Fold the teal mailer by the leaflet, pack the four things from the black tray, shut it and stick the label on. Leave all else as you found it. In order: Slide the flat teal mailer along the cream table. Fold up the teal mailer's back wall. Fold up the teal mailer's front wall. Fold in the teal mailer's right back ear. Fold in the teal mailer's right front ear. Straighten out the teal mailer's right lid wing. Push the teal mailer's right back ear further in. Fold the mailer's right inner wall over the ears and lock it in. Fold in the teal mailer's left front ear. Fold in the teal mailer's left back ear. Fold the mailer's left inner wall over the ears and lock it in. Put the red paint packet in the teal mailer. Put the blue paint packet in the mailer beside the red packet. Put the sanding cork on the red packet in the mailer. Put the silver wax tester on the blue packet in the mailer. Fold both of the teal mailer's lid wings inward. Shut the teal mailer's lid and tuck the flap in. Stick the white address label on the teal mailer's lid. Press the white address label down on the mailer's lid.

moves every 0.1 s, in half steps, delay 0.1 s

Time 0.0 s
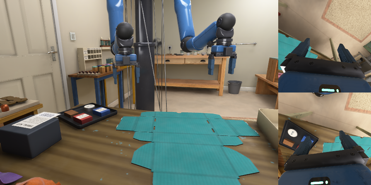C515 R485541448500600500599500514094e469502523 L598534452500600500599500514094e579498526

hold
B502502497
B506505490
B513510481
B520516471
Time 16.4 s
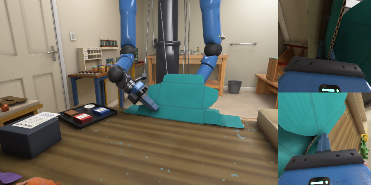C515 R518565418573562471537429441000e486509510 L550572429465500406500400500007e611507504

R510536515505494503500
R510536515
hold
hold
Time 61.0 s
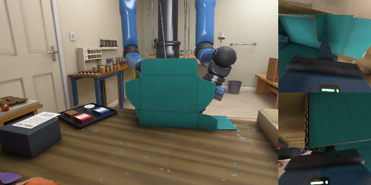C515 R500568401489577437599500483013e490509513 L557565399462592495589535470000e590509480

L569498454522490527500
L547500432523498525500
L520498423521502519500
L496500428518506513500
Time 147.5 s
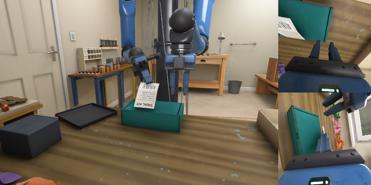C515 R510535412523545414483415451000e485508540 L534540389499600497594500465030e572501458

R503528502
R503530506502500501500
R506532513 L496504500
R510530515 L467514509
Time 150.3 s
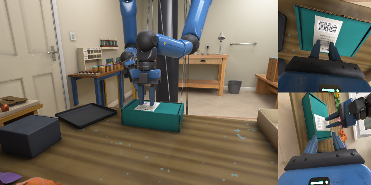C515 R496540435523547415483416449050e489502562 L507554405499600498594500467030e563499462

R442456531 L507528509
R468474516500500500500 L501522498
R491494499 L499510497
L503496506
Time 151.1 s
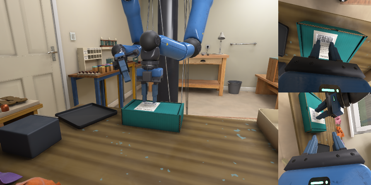C515 R486532441523546415483416449050e504499563 L511554414499600498594500467030e568503469

L504532509
L499524497
L502508497
L508486495500500500500
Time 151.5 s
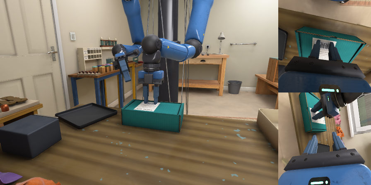C515 R486532441523546414483415449050e504499563 L512557417499600498594500467030e570505472

L515462490496500502530
L532444482487500506500
L551442477482500508500
L566454471484500511500
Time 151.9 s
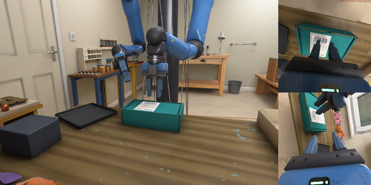C515 R486532441523547415482416449050e504499563 L517548414496600491594501467030e573506474

L572470468487498513500
L576480466488498516500
L577484464488498516500
L578486467489498515500
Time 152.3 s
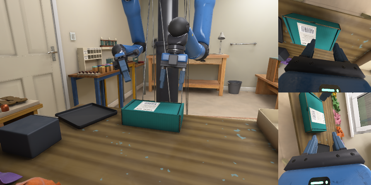C515 R486532441523546414483416449050e504499563 L532540408485597481594508467060e583509480

L571486470490500513500
L544492480495500509500
hold
L502504497
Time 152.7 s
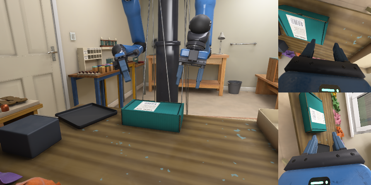C515 R486532441523546414483416449050e504499563 L544537403477594475593514467060e588509485

hold
hold
hold
R505502496
L501504498
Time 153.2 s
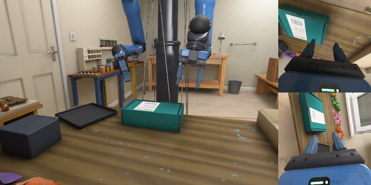C515 R486532441523546414483416449050e504499563 L544537403477594475593514467060e588509485

hold
L501504498
R505502496
hold
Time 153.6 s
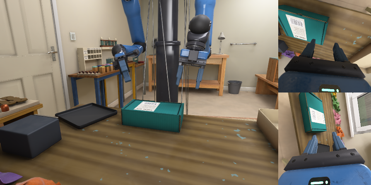C515 R486532441523547414483416449050e504499563 L544537403477594476593514467060e588509485

hold
hold
hold
hold
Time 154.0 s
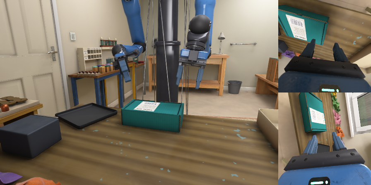C515 R486532441523546414483416449050e504499563 L544537403477594475593514467060e588509485

done
